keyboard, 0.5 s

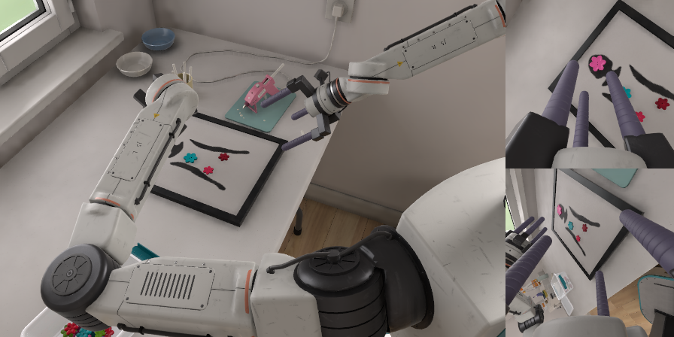R 74 731 823, -71 68 19, 55 36 75, 116. L -238 754 825, -33 79 52, 88 6 46, 51. Camera 864, 0 74 68, 100 0 0

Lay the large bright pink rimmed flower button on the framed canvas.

esc
